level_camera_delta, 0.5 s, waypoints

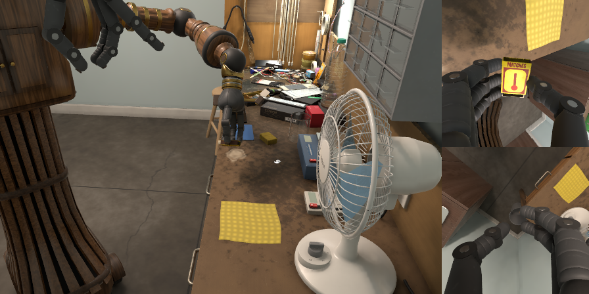R -190 135 506, 0 100 0, 77 0 64, 14, tips 0 -17 145, 23 15 146, 0 15 146, -23 101 131. L 28 469 884, -4 83 -56, -26 -55 -80, 30, tips 0 23 144, 23 -24 146, 0 -24 147, -23 -24 146. Camera 596, 0 49 87, 100 -1 0

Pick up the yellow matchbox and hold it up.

R500500500500500500500t500500500i500500500m500500500r500502498 L467472440479536479485t500478492i500513496m500514496r500513496
